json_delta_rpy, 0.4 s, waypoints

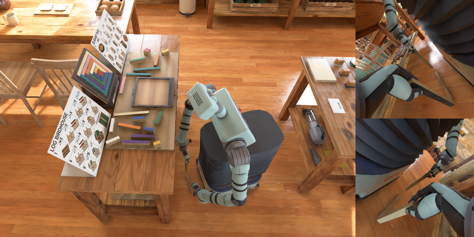R 329 -120 239, 3 8 -100, -4 100 8, 6, tips 14 29 104, 19 48 106, 1 48 104. L 333 121 246, 1 -15 -99, -24 96 -15, 3, tips 13 -31 104, 18 -49 106, 4 -45 105. Base. Camera 631 749 2048, -16 -58 -80, -96 27 -1

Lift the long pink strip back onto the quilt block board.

{"right": {"position": {"x": -0.4, "y": -0.2, "z": -4.4}, "rotation": {"roll": 0.2, "pitch": -0.4, "yaw": -0.5}, "grip": 0.00, "thumb": {"thumb_x": 5.8, "thumb_y": 37.4, "thumb_z": -22.1}, "index": {"index_x": -4.2, "index_y": -28.0, "index_z": -16.0}, "middle": {"middle_x": 2.6, "middle_y": -8.9, "middle_z": -3.3}}, "left": {"position": {"x": -0.5, "y": -2.4, "z": -4.7}, "rotation": {"roll": 0.1, "pitch": -0.4, "yaw": -0.5}, "grip": 0.00, "thumb": {"thumb_x": 8.6, "thumb_y": -33.1, "thumb_z": -19.1}, "index": {"index_x": -2.0, "index_y": 33.0, "index_z": -22.0}, "middle": {"middle_x": 0.3, "middle_y": 2.7, "middle_z": -1.2}}, "base": {"forward": 0.1, "left": 0.3, "turn_left": 0.0}}
